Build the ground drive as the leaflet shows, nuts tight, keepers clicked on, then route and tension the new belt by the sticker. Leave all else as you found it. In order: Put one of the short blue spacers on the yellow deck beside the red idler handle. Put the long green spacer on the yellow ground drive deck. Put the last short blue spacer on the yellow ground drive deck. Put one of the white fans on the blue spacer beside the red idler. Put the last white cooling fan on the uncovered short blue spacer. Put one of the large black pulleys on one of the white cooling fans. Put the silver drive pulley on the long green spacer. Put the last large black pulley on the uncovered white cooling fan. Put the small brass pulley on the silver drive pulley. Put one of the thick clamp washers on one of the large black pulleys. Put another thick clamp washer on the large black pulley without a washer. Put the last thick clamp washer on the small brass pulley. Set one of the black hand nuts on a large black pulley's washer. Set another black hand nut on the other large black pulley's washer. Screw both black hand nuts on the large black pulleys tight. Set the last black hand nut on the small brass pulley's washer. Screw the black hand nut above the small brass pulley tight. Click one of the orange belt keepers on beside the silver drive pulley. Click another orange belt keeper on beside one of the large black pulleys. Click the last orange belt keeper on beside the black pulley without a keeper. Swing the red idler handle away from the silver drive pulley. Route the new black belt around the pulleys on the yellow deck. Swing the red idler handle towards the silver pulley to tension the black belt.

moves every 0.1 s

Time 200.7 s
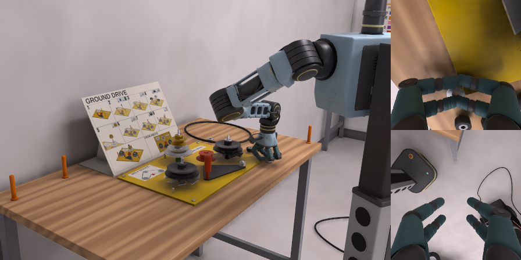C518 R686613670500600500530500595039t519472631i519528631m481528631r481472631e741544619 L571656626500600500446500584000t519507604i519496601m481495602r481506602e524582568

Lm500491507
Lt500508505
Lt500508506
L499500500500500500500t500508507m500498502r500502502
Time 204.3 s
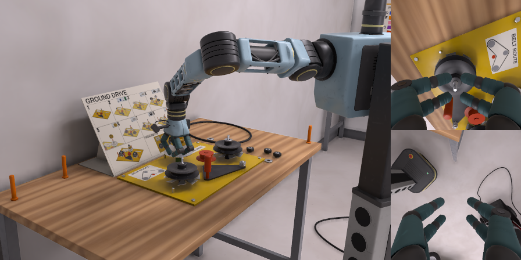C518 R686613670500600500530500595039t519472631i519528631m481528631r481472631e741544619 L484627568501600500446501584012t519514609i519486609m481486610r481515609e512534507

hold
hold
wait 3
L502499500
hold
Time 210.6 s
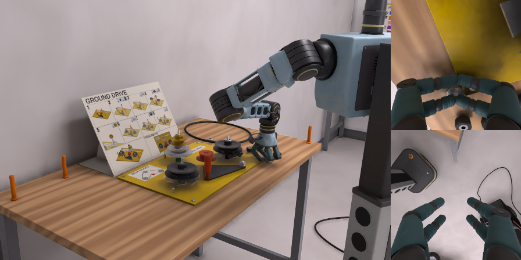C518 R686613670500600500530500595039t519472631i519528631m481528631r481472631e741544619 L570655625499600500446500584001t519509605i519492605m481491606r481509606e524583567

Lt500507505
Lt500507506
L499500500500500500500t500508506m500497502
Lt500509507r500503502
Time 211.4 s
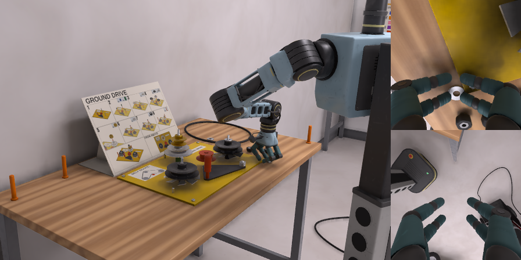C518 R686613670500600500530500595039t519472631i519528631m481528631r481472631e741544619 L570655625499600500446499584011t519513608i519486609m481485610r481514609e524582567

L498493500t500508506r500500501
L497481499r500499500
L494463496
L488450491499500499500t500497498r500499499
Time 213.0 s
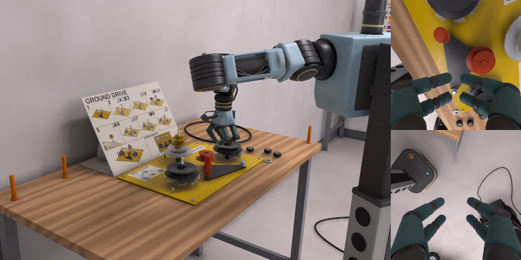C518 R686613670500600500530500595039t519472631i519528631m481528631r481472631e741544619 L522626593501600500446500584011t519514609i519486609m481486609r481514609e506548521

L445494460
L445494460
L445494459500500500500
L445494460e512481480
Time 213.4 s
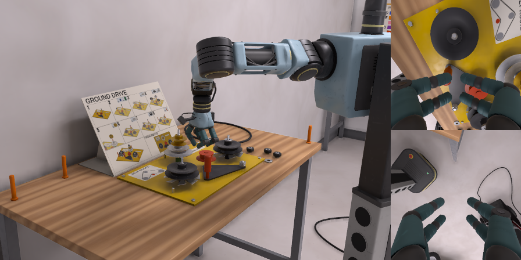C518 R686613670500600500530500595039t519472631i519528631m481528631r481472631e741544619 L503624580501600500446500584011t519514609i519486609m481486609r481514609e510537511

L447496462e510488484
L454501467
L469509477
L484514487
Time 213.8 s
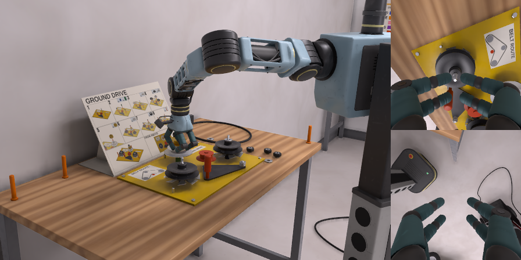C518 R686613670500600500530500595039t519472631i519528631m481528631r481472631e741544619 L486624569501600500446500584011t519514609i519486609m481486609r481514609e513533506

L494511494
hold
hold
hold
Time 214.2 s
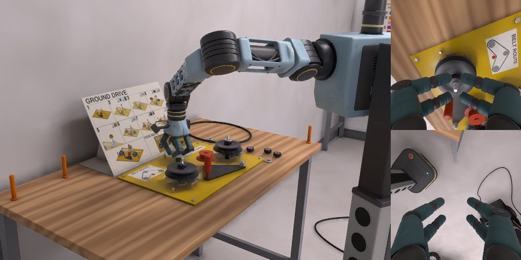C518 R686613670500600500530500595039t519472631i519528631m481528631r481472631e741544619 L484627567501600500446500584011t519514609i519486609m481486609r481514609e512534507

hold
hold
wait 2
L502499500
hold
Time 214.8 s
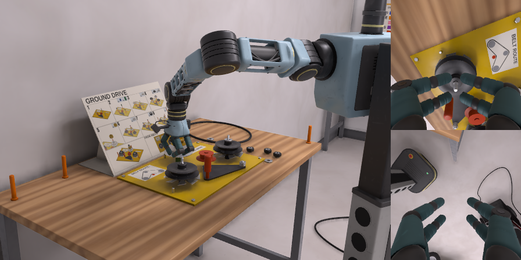C518 R686613670500600500530500595039t519472631i519528631m481528631r481472631e741544619 L485627567501600500446500584011t519514609i519486609m481486609r481514609e512534507

L502499500
hold
L501500500
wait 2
L502492500t500509500i500490500m500491500r500509500
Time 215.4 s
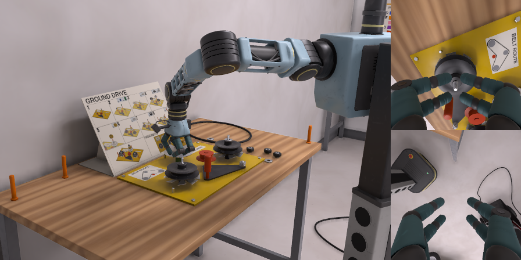C518 R686613670500600500530500595039t519472631i519528631m481528631r481472631e741544619 L485627568501600500446500584012t519514609i519486609m481486609r481514609e512534507

L505485502t500513502i500487502m500487502r500513502
L518484511
L532488521
L544496530
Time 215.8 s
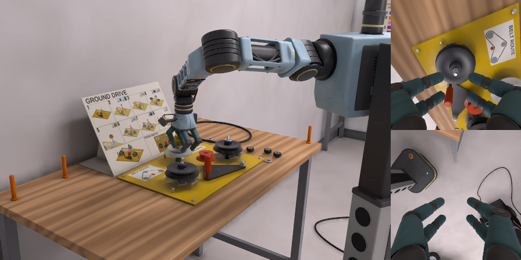C518 R686613670500600500530500595039t519472631i519528631m481528631r481472631e741544619 L492622572500600500446500584036t519527611i519474611m481474611r481526611e513533507

L550502535
L553505537
L554506537
L554507536
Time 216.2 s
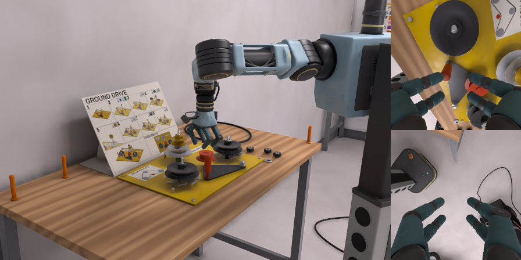C518 R686613670500600500530500595039t519472631i519528631m481528631r481472631e741544619 L510624585500600500446500584037t519527611i519474611m481473611r481527611e509539513

L554507537
L554507537
L554506537
L553506537e496536546
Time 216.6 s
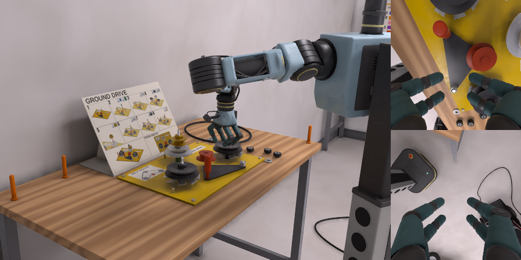C518 R686613670500600500530500595039t519472631i519528631m481528631r481472631e741544619 L528627597500600500446500584037t519527611i519474611m481473611r481527611e506551525

L553507537e500536550
L553507537e505536553
L554507537e510535555
L554506536e515532556
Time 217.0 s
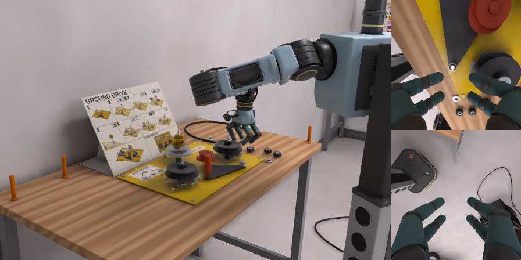C518 R686613670500600500530500595039t519472631i519528631m481528631r481472631e741544619 L547629610500600499446501584037t519527611i519474611m481473611r481527611e507564543

L554506536e520529556
L553508536e524526555
L551512535
L544523529
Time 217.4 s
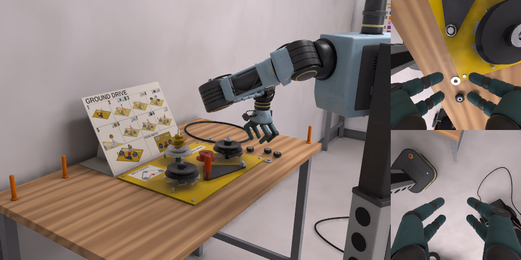C518 R686613670500600500530500595039t519472631i519528631m481528631r481472631e741544619 L565633623500600499446501584037t519527611i519474611m481473611r481527611e515573562

L533533522
L520535512
L509529505501500500500
L502518500
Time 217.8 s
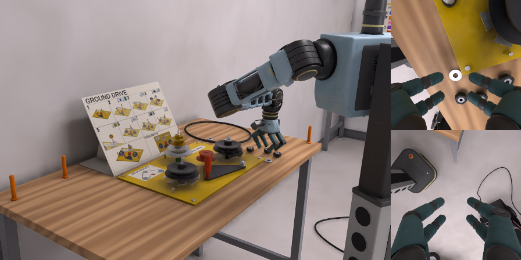C518 R686613670500600500530500595039t519472631i519528631m481528631r481472631e741544619 L572644627500600499446501584037t519527611i519474611m481473611r481527611e523579570

hold
L499503499
hold
hold
hold
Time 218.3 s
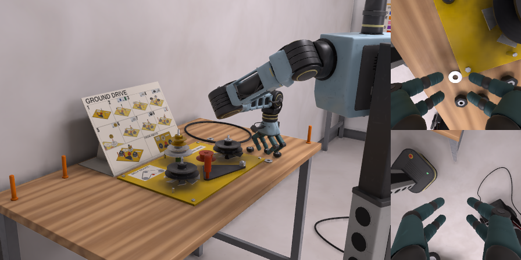C518 R686613670500600500530500595039t519472631i519528631m481528631r481472631e741544619 L572645627500600500446500584037t519527611i519474611m481473611r481527611e523580569

hold
hold
L499499498
L498499498
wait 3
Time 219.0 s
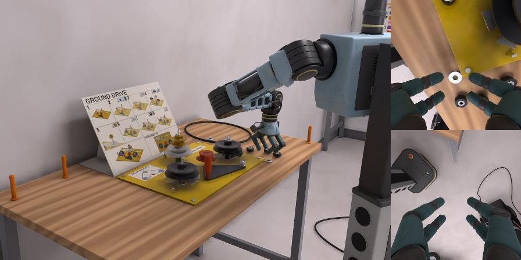C518 R686613670500600500530500595039t519472631i519528631m481528631r481472631e741544619 L572645627500600500446500584037t519527611i519474611m481473611r481527611e523580569

L498506497
L496512495
L495520493
L495525493
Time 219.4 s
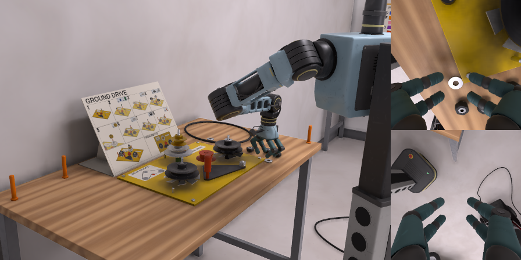C518 R686613670500600500530500595039t519472631i519528631m481528631r481472631e741544619 L571650626500600500446500584037t519527611i519474611m481473611r481527611e523581568

L496525495
L498521498
L499513498
Lt500496499i500504498m500503498r500496499
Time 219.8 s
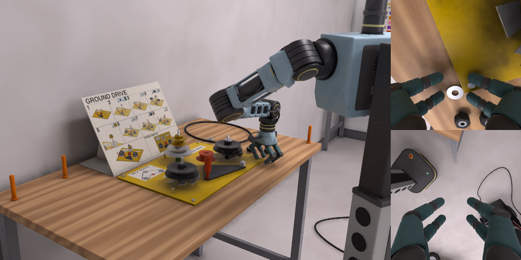C518 R686613670500600500530500595039t519472631i519528631m481528631r481472631e741544619 L570654626500600501446499584035t519525609i519474611m481473611r481525609e524582567

L501509497t500489500i500510498m500509498r500489500
Lm500510498
Lt500496501i500506499m500509499r500496501
Lt500498502i500505500r500497502
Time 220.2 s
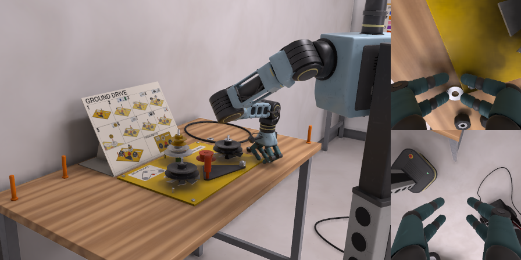C518 R686613670500600500530500595039t519472631i519528631m481528631r481472631e741544619 L570655626499600501446499584016t519515606i519482609m481482610r481515607e524583567

Lt500500501i500505497m500505497r500498500
Lt500499501m500505496r500498499
Lt500498501i500505497m500506496r500497499
Lt500497500i500504498m500507496r500496498
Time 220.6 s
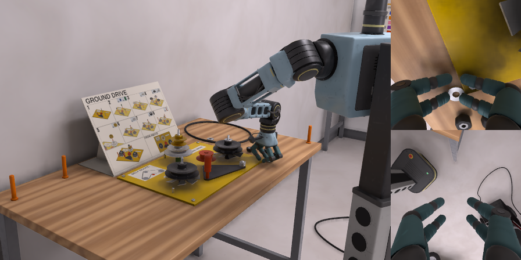C518 R686613670500600500530500595039t519472631i519528631m481528631r481472631e741544619 L570655626499600500447499585009t519513606i519488607m481483609r481513607e524583567

Li500504498m500508495
L499505498t500497500i500504498m500509495r500496498
Lt500503504i500497503m500503500r500503503
hold
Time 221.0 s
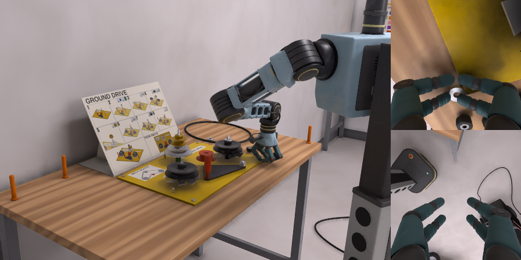C518 R687613670500600500530500595039t519472631i519528631m481528631r481472631e741544619 L570655625499600500447500585005t519510605i519489606m481484609r481511607e524583567

Lt500505505m500503500
Lt500506506
Lt500507507m500503500
L499500500500500500500t500507507r500502501
Lt500508508m500504500r500502502
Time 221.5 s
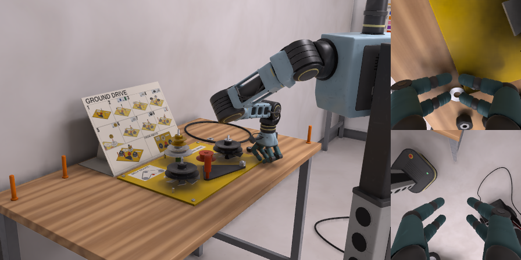C518 R687613670500600500530500595039t519472631i519528631m481528631r481472631e741544619 L571655625499600500446500584008t519511606i519487609m481485610r481513608e524583567

L499501500t500508508m500503499r500501501
Lt500508507m500503498
Lt500508507
Lt500509506m500503497
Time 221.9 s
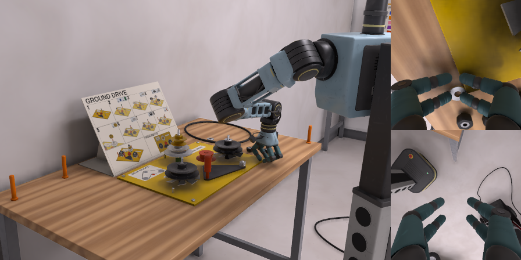C518 R687613670500600500530500595039t519472631i519528631m481528631r481472631e741544619 L571654625499600500446499584010t519513609i519487609m481486610r481514609e524583567

hold
hold
hold
L498502501
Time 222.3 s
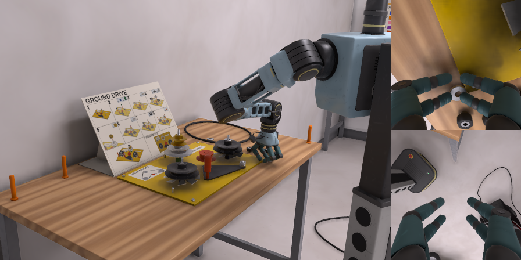C518 R687613670500600500530500595039t519472631i519528631m481528631r481472631e741544619 L571654625499600500446499584011t519514609i519487609m481486609r481514609e524583567

L497495501
L497485500t500508505
L494469498t500506504
L490453494t500498498
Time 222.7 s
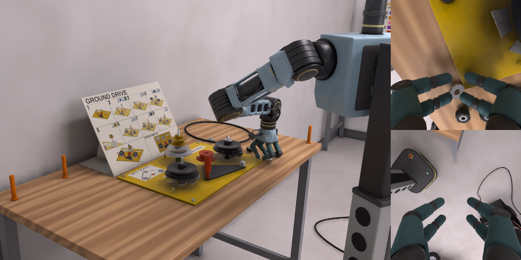C518 R686613670500600500530500595039t519472631i519528631m481528631r481472631e741544619 L570650625499600500447500585018t519521614i519487609m481487608r481514609e522581567

L481446485t500494496m500499500
L471448478499500499500t500493495m500498501
L460458471
L452470466
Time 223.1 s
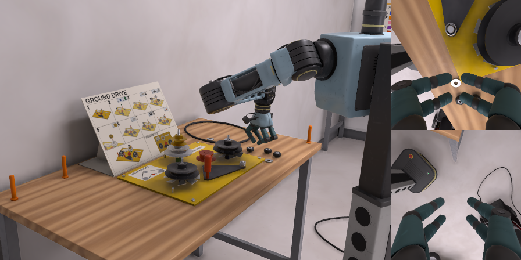C518 R686613670500600500530500595039t519472631i519528631m481528631r481472631e741544619 L561633620500600500446500584012t519515609i519487609m481487608r481514609e514573559

L447481462
L445488460
L444492459
L444493459
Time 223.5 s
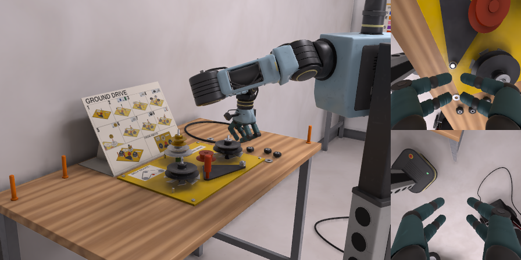C518 R686613670500600500530500595039t519472631i519528631m481528631r481472631e741544619 L543628607501600500447500585011t519514609i519487609m481486609r481514609e506562540

L444494459
L444494460
L445494460
L445494460
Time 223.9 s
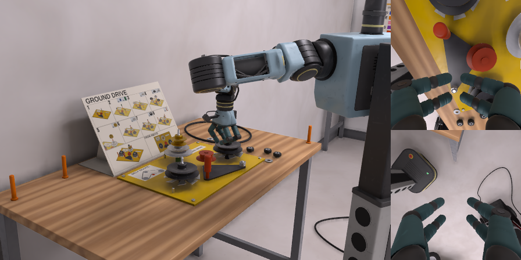C518 R686613670500600500530500595039t519472631i519528631m481528631r481472631e741544619 L523626594501600500447501585011t519514609i519487609m481486609r481514609e506549523

L445494460
L444494460
L444494460
L445494461e512480478
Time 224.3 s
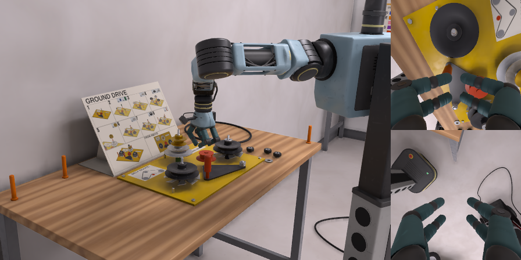C518 R686613670500600500530500595039t519472631i519528631m481528631r481472631e741544619 L506624582501600500447501585011t519514609i519487609m481486609r481514609e510537512

L447496462
L451499465
L464507473500500500500
L479513484
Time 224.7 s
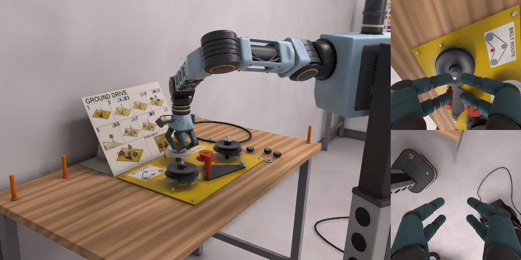C518 R686613670500600500530500595039t519472631i519528631m481528631r481472631e741544619 L487624569501600500446501584011t519514609i519487609m481486609r481514609e512533507

L492512493
L498507498
hold
hold
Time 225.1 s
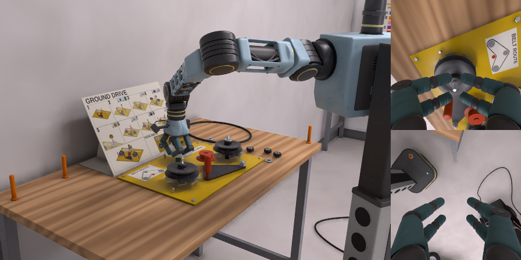C518 R686613670500600500530500595039t519472631i519528631m481528631r481472631e741544619 L484627568501600500447501584011t519514609i519487609m481486609r481514609e512534508

hold
hold
hold
L502500500
hold
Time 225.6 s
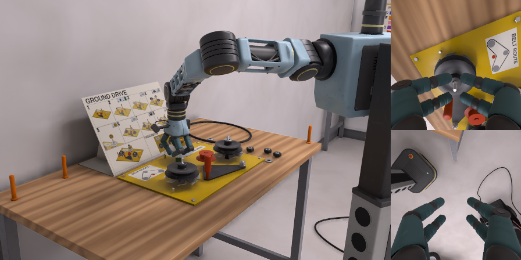C518 R686613670500600500530500595039t519472631i519528631m481528631r481472631e741544619 L485627568501600500447501584011t519514609i519487609m481486609r481514609e512534508

hold
hold
L502492500501500501500t500506500i500493500m500494500r500506499
L505485502t500513503i500486503m500487503r500513502
L518483511t500512502
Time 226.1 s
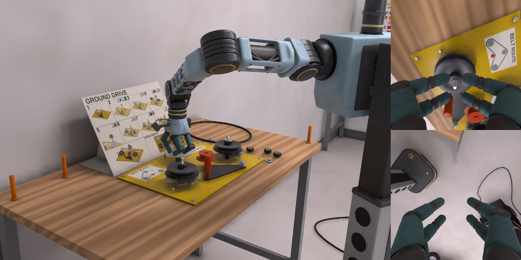C518 R686613670500600500530500595039t519472631i519528631m481528631r481472631e741544619 L485625568500600500446500584022t519520610i519481609m481482609r481519609e512533507

L532488521i500492502
L544495530
L550502535m500498500
L553505537
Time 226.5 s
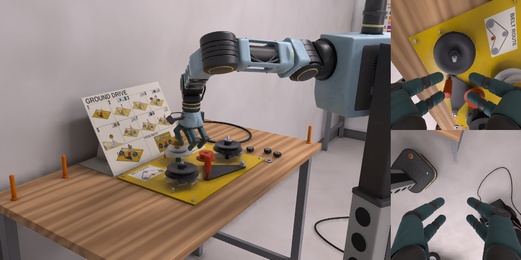C518 R686613670500600500530500595039t519472631i519528631m481528631r481472631e741544619 L498623577500600500446500584037t519527611i519474611m481474611r481527611e511535509

L554507537
L554507536
L554507536
L554506537
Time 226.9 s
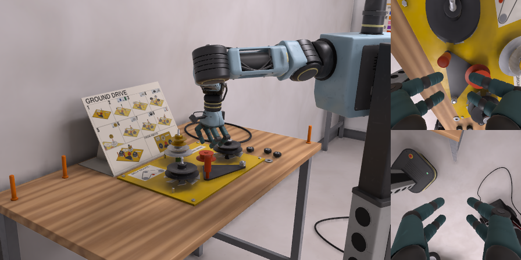C518 R686613670500600500530500595039t519472631i519528631m481528631r481472631e741544619 L517625590500600500446500584037t519527611i519473611m481473611r481527611e507545518

L554506537
L553506537e496537546
L553507537501499500500
L554507537
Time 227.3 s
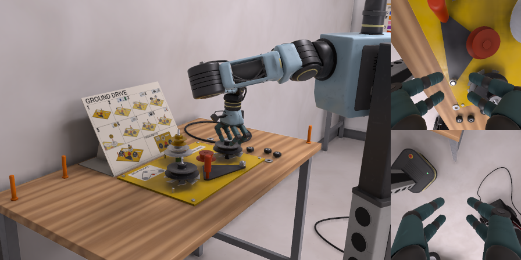C518 R686613670500600500530500595039t519472631i519528631m481528631r481472631e741544619 L535627602500600500446500584037t519527611i519473611m481473611r481527611e505558533

L554507536
L554506536
L554507536
L553508536
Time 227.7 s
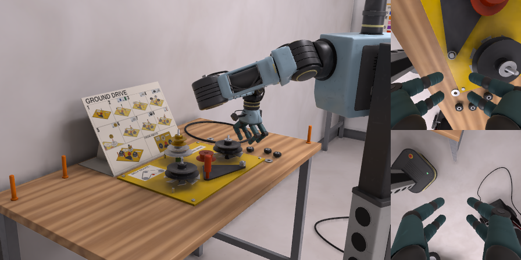C518 R686613670500600500530500595039t519472631i519528631m481528631r481472631e741544619 L554630615500600500446500584037t519527611i519473611m481473611r481527611e510570552

L551512535
L543523529
L534533523
L520535513
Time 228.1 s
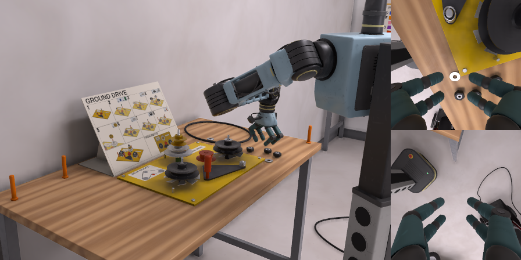C518 R686613670500600500530500595039t519472631i519528631m481528631r481472631e741544619 L570637626500600500446500584037t519527611i519473611m481473611r481527611e520578567

L509529505
L502518500
hold
hold
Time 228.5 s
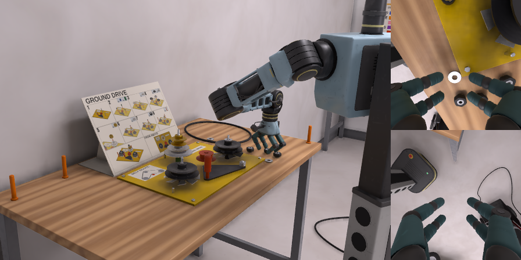C518 R686613670500600500530500595039t519472631i519528631m481528631r481472631e741544619 L572644628500600500446500584037t519527611i519473611m481473611r481527611e523581569

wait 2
L499500499
hold
L498503498
L497508496
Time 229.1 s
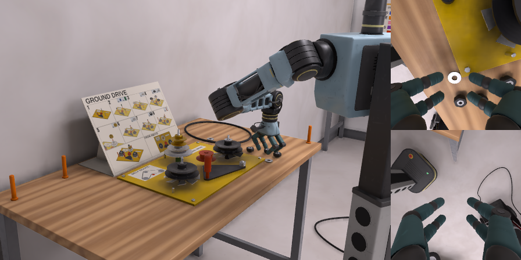C518 R686613670500600500530500595039t519472631i519528631m481528631r481472631e741544619 L572645628500600501446499584037t519527611i519473611m481473611r481527611e523581569

L496516494499501500500
L496523493
L497526494
L498524496
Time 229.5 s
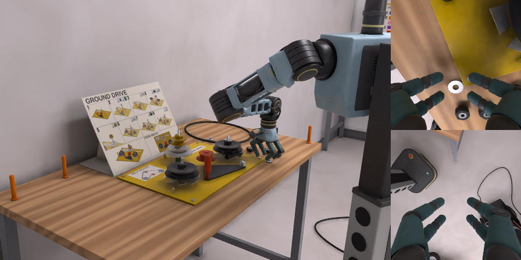C518 R686613670500600500530500595039t519472631i519528631m481528631r481472631e741544619 L571652626500600499446500584037t519527611i519473611m481473611r481527611e524583567

L499517498
Lt500501501
Lt500490500i500509498m500510498r500490498
Lt500490501
